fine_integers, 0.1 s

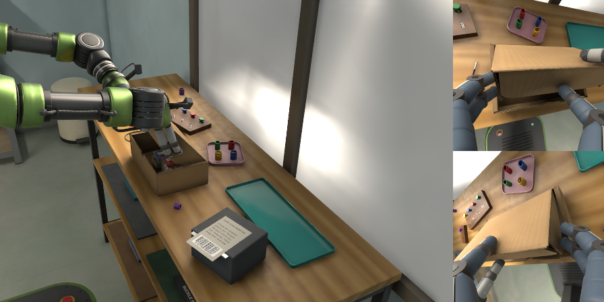R 463 -74 148, 41 36 -84, -20 -86 -47, 89, tips 0 -54 146, 12 52 147, -12 53 147. L 441 56 137, 53 -30 -80, -20 -95 23, 85, tips 0 52 145, 12 -51 146, -12 -50 147. Base. Camera 117 -989 682, 42 75 -51, 88 -47 3
46343,-7362,14822,-26216,4088,-5051,8933,0,-5414,14556,1151,5185,14669,-1152,5273,14688,44136,5620,13666,27316,-1870,8305,8501,0,5180,14524,1152,-5112,14607,-1152,-4951,14655,0,0,0

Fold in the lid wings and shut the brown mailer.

45006,-7403,13755,-26799,3126,-5220,8936,0,-5455,14554,1151,5210,14664,-1152,5166,14704,43266,5547,11941,27690,-2091,9460,8936,0,5405,14527,1151,-5171,14622,-1151,-5235,14650,-4,1,-1
